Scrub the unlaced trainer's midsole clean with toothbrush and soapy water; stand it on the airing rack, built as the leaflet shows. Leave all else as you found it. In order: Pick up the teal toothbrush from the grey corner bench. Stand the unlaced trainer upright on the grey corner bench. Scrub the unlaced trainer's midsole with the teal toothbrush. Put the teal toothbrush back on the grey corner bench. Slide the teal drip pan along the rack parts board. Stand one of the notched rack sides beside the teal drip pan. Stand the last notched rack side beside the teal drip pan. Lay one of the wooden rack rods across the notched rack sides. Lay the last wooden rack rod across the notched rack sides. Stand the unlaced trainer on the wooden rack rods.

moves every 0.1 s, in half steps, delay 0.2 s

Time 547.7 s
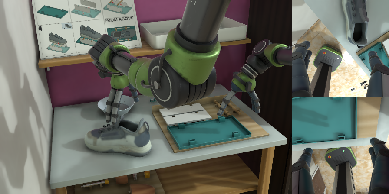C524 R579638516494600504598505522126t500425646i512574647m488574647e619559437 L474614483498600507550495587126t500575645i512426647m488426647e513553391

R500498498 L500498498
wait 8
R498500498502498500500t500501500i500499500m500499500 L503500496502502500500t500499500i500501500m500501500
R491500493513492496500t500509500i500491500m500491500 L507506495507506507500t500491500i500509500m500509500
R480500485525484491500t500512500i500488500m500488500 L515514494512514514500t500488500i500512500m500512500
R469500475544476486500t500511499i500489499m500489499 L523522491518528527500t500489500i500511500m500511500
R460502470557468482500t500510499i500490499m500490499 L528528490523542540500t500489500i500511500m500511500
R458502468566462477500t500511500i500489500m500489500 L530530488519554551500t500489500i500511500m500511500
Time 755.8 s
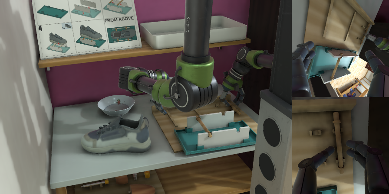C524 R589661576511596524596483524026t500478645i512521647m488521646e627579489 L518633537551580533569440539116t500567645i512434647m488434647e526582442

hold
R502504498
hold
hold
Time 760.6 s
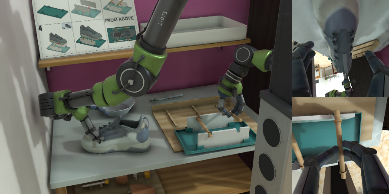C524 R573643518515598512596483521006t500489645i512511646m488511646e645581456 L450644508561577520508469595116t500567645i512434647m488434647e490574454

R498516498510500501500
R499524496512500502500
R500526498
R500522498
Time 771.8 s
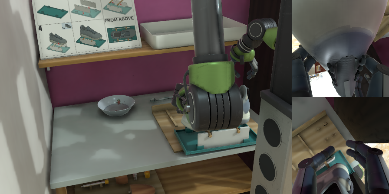C524 R591615549523590538595489470026t500478645i512521647m488521646e644581453 L553639515559572536481469593083t500546645i512440647m488452647e530573399

hold
L500502498t500482498i500517501m500515499
Lt500494500i500506501m500505500
Lt500501500i500499500m500499500
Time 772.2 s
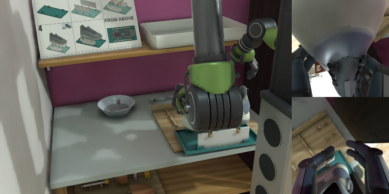C524 R591615548523590538595489470026t500478645i512521647m488521646e644581453 L553639515559572536481470593083t500546645i512440647m488452647e530573399

Lt500502500i500498500m500498500
Lt500502500i500497500m500496500
Lt500503500i500496500m500495500
Lt500516500i500492501m500485500
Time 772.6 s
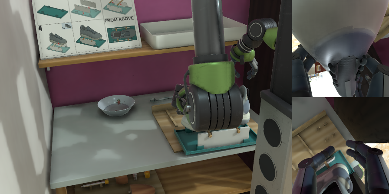C524 R591615548523590538595489470026t500478645i512521647m488521646e644581453 L553640515559572536481470593088t500549645i512438647m488451647e530573399

L502498500t500519500i500492501m500484500
Lt500513500i500493500m500490500
Lt500504499i500493498m500497499
Lt500499500i500493497
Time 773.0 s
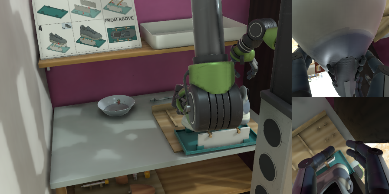C524 R591615548523590538595489470026t500478645i512521647m488521646e644581453 L553640515559572536481469593115t500565646i512432648m488436647e530573399

Li500492497
Li500491497
Li500491497
Li500491496
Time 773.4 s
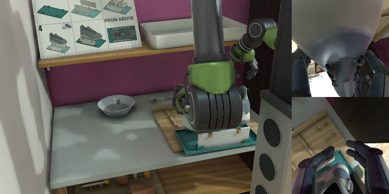C524 R591615549523590538595489470026t500478645i512521647m488521646e644581453 L553640516559572536481469593116t500566645i512431648m488435646e530573399

L501500496i500490496
hold
Li500489495
L501498496i500489495
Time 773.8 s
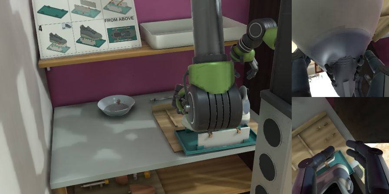C524 R591615549523590538595489470026t500478645i512521647m488521646e644581453 L553640516559572536481469593117t500566645i512430648m488435646e530573399

L501490496498500498500i500489495
L501480496499500496500i500489495
L499466496501500492500i500495497
L498454498503500490500i500507502
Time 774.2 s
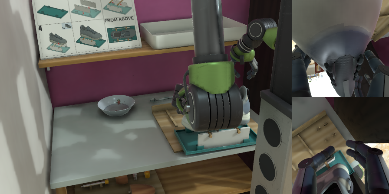C524 R591615549523590538595489470026t500478645i512521647m488521646e644581453 L553639516560572536481470593120t500566645i512423645m488435646e530573399

L500444498504500488500i500511503
L500438500504500488500i500511503
L500430500502500488500i500509501
L500422500502500486500
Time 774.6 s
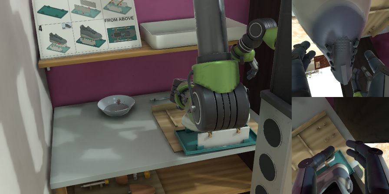C524 R591615548523590538595489470026t500478645i512521647m488521646e644581453 L553631515563568537479469593117t500566645i512428646m488435646e533572397

L500418498504500484500
L498416498504500482500
L500426500504500484500
L500438500504500488500
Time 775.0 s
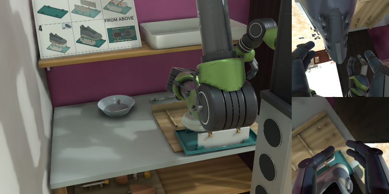C524 R591615548523590538595489470026t500478645i512521647m488521646e644581453 L553618515568562538476469592114t500566645i512435646m488435646e536571395

L500462500
L500480498501500496500
L500494498
hold
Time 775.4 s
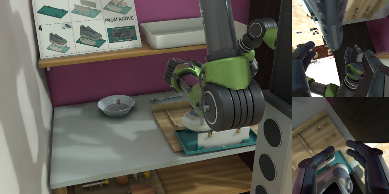C524 R591615548523590538595489470026t500478645i512521647m488521646e644581453 L553609515572557539474469592114t500566645i512435646m488435646e538570395

hold
L497494494499500504500
L492486487499500508500
L487476478496500514500
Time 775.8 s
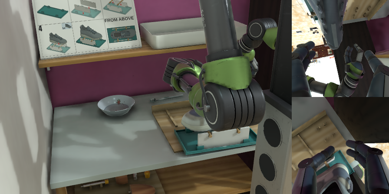C524 R591615548523590538595489470026t500478645i512521647m488521646e644581453 L553608515572557539474470592114t500566645i512435646m488435646e539570395

L484468471496500518500
L486468472496500518500
L487474476496500516500
L492484485
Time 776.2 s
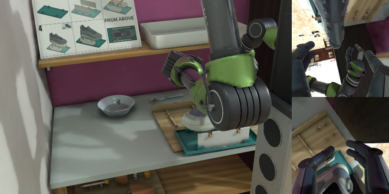C524 R591615548523590538595489470026t500478645i512521647m488521646e644581453 L551605512568563538477470592114t500566645i512435646m488435646e540568392

hold
hold
hold
hold
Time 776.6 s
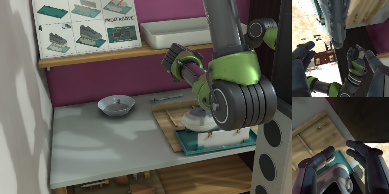C524 R591615548523590538595489470026t500478645i512521647m488521646e644581453 L550602509564567537478470593114t500566645i512435646m488435646e542566390

hold
hold
hold
hold
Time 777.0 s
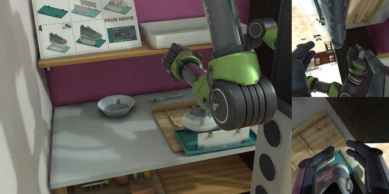C524 R591615548523590538595489470026t500478645i512521647m488521646e644581453 L550602509564567537478470593114t500566645i512435646m488435646e542566390

hold
hold
hold
hold
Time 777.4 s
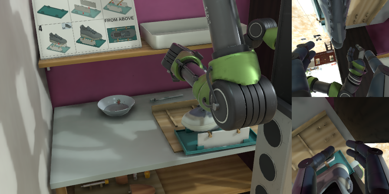C524 R591615548523590538595489470026t500478645i512521647m488521646e644581453 L550602509564567537478470593114t500566645i512435646m488435646e542566390

hold
hold
hold
hold
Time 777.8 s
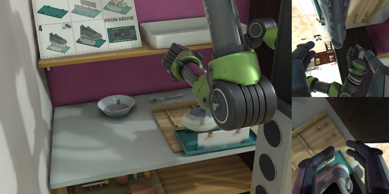C524 R591615548523590538595489470026t500478645i512521647m488521646e644581453 L550602509564567537478470593114t500566645i512435646m488435646e542566390

done
